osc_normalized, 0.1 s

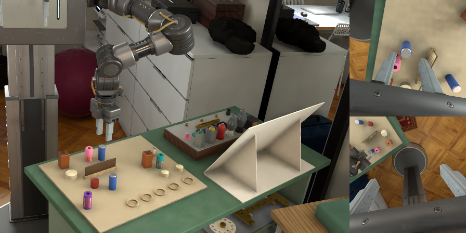R 383 -55 509, 0 0 -100, 0 -100 0, 110. L 378 202 111, 0 1 -100, 91 42 0, 41. Base. Camera 1734 -133 925, -82 36 -46, 34 93 12

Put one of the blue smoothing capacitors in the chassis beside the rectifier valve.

[0.000, 0.000, 0.000, 0.000, 0.000, 0.000, -1.00, 0.000, -0.002, -0.032, 0.000, 0.000, 0.000, 0.26, 0.000, 0.000, 0.000]
